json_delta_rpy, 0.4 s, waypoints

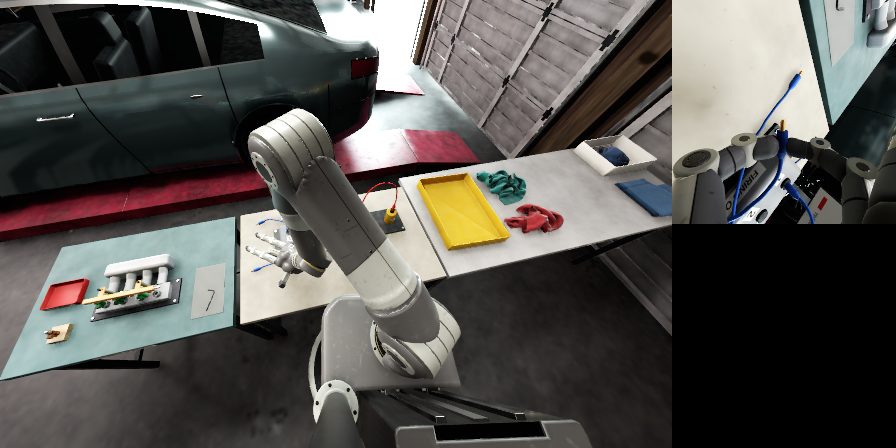R 374 368 823, 35 57 -74, 29 69 66, 7, tips 0 -18 157, 30 126 156, 0 12 158, -30 125 156. Base. Camera 9 155 1653, 54 -2 -84, -3 -100 0

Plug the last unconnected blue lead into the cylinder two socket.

{"arm": {"position": {"x": 48.2, "y": -41.2, "z": 15.7}, "rotation": {"roll": -5.1, "pitch": -21.0, "yaw": 15.2}, "grip": 0.00, "thumb": {"thumb_x": 0.0, "thumb_y": 12.6, "thumb_z": -7.5}, "index": {"index_x": 0.0, "index_y": 0.2, "index_z": 0.0}, "middle": {"middle_x": 0.0, "middle_y": -19.1, "middle_z": -12.2}, "ring": {"ring_x": 0.0, "ring_y": -0.2, "ring_z": 0.2}}, "base": {"forward": -0.2, "left": 0.0, "turn_left": 0.0}}
